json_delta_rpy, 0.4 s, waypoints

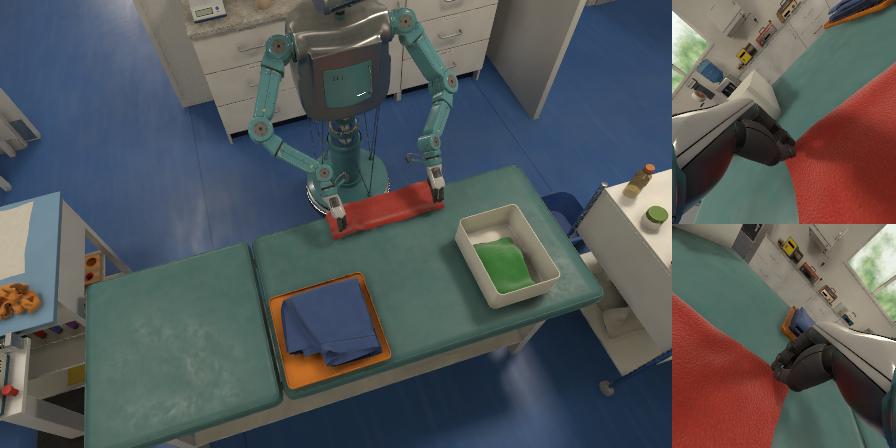R 604 -186 745, 23 0 -97, 97 0 23, 0, tips 14 43 122, 23 51 125, 5 53 125. L 596 208 744, 21 0 -98, -98 0 -21, 0, tips 14 -40 124, 20 -54 127, 6 -55 126. Base. Camera 1550 -379 2253, -54 10 -84, 28 96 -7

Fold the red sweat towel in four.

{"right": {"position": {"x": -18.1, "y": 10.8, "z": 31.4}, "rotation": {"roll": -0.1, "pitch": -4.8, "yaw": 0.2}, "grip": 0.47, "thumb": {"thumb_x": 0.8, "thumb_y": -26.3, "thumb_z": 2.3}, "index": {"index_x": -1.5, "index_y": 26.8, "index_z": 0.0}, "middle": {"middle_x": -0.9, "middle_y": 24.6, "middle_z": 0.5}}, "left": {"position": {"x": -1.3, "y": -3.5, "z": 42.5}, "rotation": {"roll": 0.2, "pitch": 1.5, "yaw": -5.8}, "grip": 0.91, "thumb": {"thumb_x": 0.7, "thumb_y": 45.9, "thumb_z": -0.1}, "index": {"index_x": 1.2, "index_y": -44.9, "index_z": -1.0}, "middle": {"middle_x": -1.4, "middle_y": -43.8, "middle_z": -1.0}}, "base": {"forward": 0.4, "left": -0.2, "turn_left": 0.0}}
